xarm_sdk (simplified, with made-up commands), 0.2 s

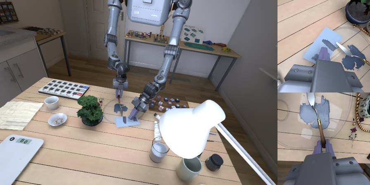R 501 -50 38, 9 -6 -99, 42 -90 9, 16. L 653 82 21, 50 -38 -78, -61 -79 -1, 0. Base. Camera 1187 164 616, -80 -9 -59, -21 97 13
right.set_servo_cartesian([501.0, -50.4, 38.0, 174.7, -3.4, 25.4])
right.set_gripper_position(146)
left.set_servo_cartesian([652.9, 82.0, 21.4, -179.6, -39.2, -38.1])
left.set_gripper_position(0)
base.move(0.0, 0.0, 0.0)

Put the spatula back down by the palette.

right.set_servo_cartesian([456.3, -45.3, 34.0, 175.2, -3.6, 21.9])
right.set_gripper_position(0)
left.set_servo_cartesian([650.2, 82.2, 17.5, -179.8, -38.8, -37.9])
left.set_gripper_position(1)
